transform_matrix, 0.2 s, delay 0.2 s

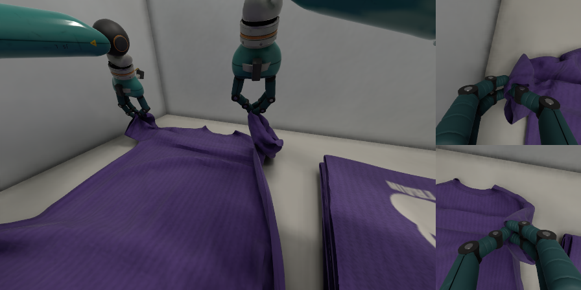R 571 -7 157, 44 -5 -90, 1 -100 6, 0, tips 0 -5 143, 12 5 145, -12 7 146. L 652 391 91, 33 23 -91, -1 -97 -24, 0, tips 0 5 142, 12 -7 145, -12 -6 144. Base. Head 10 30. Camera 197 16 259, 85 15 -50, 17 -99 0
right matrix: 0.900 0.008 0.436 0.571 0.035 -0.998 -0.054 -0.007 0.434 0.064 -0.898 0.157; gripper: 0.000; thumb: 0.000 -0.005 0.143; index: 0.012 0.005 0.145; middle: -0.012 0.007 0.146
left matrix: 0.942 -0.006 0.335 0.652 -0.086 -0.970 0.227 0.391 0.324 -0.243 -0.915 0.091; gripper: 0.000; thumb: 0.000 0.005 0.142; index: 0.012 -0.007 0.145; middle: -0.012 -0.006 0.144
base: 0.000 0.000 0.000
head: 0.173 0.525

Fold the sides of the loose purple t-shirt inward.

right matrix: 0.889 0.047 0.456 0.576 0.066 -0.997 -0.027 0.024 0.454 0.054 -0.889 0.146; thumb: 0.000 0.006 0.138; index: 0.012 -0.003 0.141; middle: -0.012 -0.003 0.141
left matrix: 0.941 -0.029 0.338 0.652 -0.093 -0.980 0.175 0.387 0.326 -0.196 -0.925 0.093; thumb: 0.000 -0.018 0.128; index: 0.012 0.013 0.134; middle: -0.012 0.013 0.134
head: 0.173 0.524
